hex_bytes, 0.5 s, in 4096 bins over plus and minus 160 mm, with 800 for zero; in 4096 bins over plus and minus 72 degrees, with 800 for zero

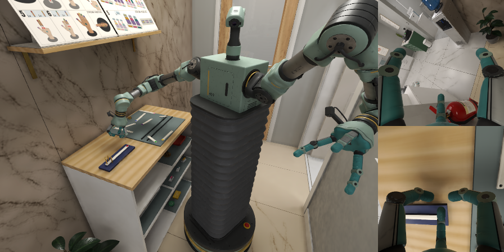R -454 663 1012, -28 96 -3, 82 25 52, 31, tips 0 -24 132, 21 12 133, -20 12 133. L 351 340 380, -78 41 -47, -37 30 88, 142, tips 0 82 147, 71 -41 147, -71 -41 147. Base. Camera 732, -1 51 86, 100 1 0

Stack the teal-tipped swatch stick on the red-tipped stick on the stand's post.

AAD8B485C7D3835D8EC72800800800800800800800800800803803802800800800000800800800800800800800800800800800800
